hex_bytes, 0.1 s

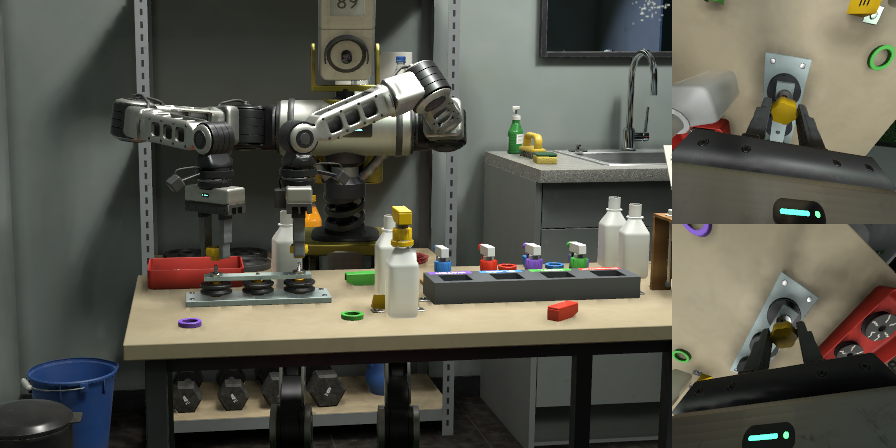R -224 366 1976, 0 100 0, -79 0 61, 35. L -70 366 1997, 0 100 0, 6 0 -100, 34. Base. Camera 464, 0 16 99, 100 0 0

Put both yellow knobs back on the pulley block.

801801828800800800FD17FF7FE81C800800800C6F800800800
